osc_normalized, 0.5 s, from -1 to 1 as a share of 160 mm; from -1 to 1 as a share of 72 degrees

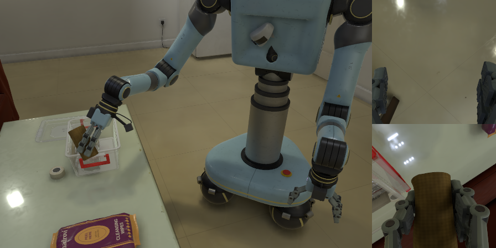R 617 -464 551, 58 -23 -78, 78 44 46, 40. L 473 241 467, -16 0 -99, 0 100 0, 104. Camera 1190 190 1124, -77 -38 -51, -44 90 -1

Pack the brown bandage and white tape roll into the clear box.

[-0.214, -0.172, 0.031, -0.343, 0.224, 0.262, 0.25, 0.000, 0.000, 0.000, 0.000, 0.000, 0.000, -1.00]
